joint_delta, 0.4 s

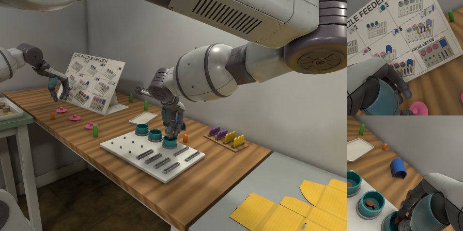R joints 79 53 -110 122 17 -64 94, 539 -166 74, 3 -1 -100, 100 3 3, 2, tips 20 47 153, 33 70 155, 8 68 154. L joints -2 38 12 111 35 -67 10, 534 494 81, 1 0 -100, -100 -8 -1, 22, tips 21 -37 153, 34 -79 155, 9 -80 155. Torso joints 562. Base. Camera -222 -571 473, 83 44 -35, 49 -87 8

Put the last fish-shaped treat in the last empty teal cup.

R501507498499495522487498t502506498i499494498m500500500 L500500500500500500500499t500500500i500500500m500500500 B500500500
